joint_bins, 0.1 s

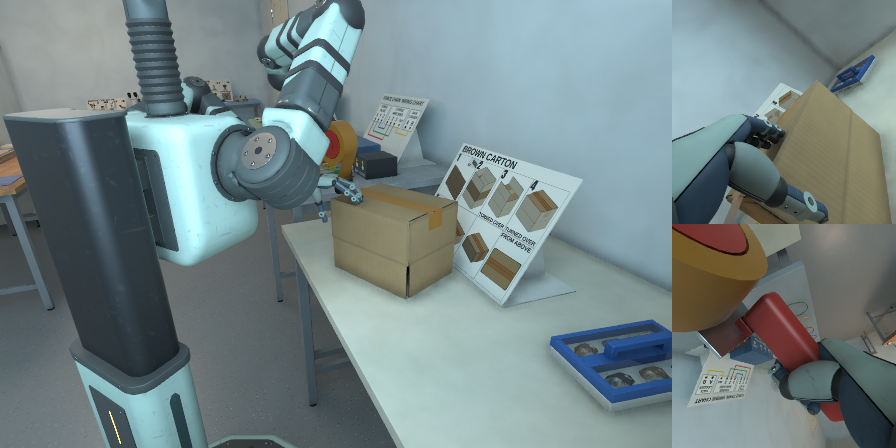R joints 137 3 70 97 55 18 -134, 579 51 1174, 97 -22 -4, 14 73 -67, 0, tips 30 55 85, 16 28 67, 5 27 63, -8 26 62. L joints 110 19 50 124 -14 26 -80, 388 -121 953, 17 -49 -85, -30 80 -52, 81, tips 13 10 103, 17 -86 105, 4 -89 106, -11 -90 102. Torso joints 706. Base. Camera -372 -603 1282, 77 51 -38, 53 -85 -5

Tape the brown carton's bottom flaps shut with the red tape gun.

126 120 125 122 129 125 126 0 128 128 128 128 128 128 128 128 128 128 128 128 128 128 128 128 128 128 128 222 128 128 128 128 128 128 128 128 128 128 128 128 128 128 128 128
